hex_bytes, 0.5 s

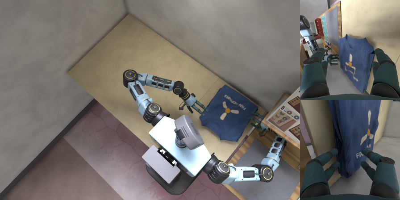R 540 1624 411, -58 61 54, -45 -79 41, 55, tips 18 -36 131, 19 35 131, -19 35 131, -19 -35 131. L 178 1529 450, 59 61 -52, -47 79 40, 112, tips 19 66 131, 19 -66 131, -19 -66 131, -19 66 131. Base. Camera 1700, -9 94 33, 100 9 0

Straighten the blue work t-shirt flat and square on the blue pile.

8458BD6C260F7DA81B5AB8007A280080085E80180085F8018007AA801800800800800800800001800800800800800800800800800800800800800800800
